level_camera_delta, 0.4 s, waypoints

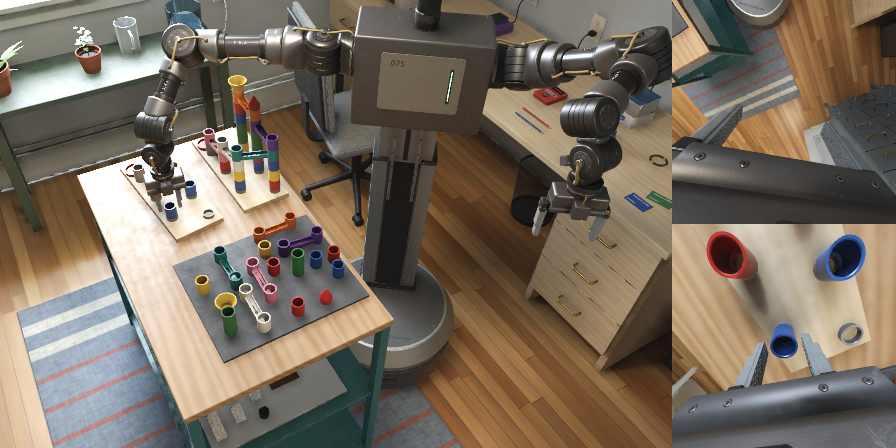R -460 1292 1347, -1 100 0, 93 0 37, 48. L 527 949 933, 0 100 -1, 99 0 -11, 110. Base. Camera 1368, 2 71 70, 100 -3 0

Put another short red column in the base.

R544455463500500499500 L501500501 B500500500
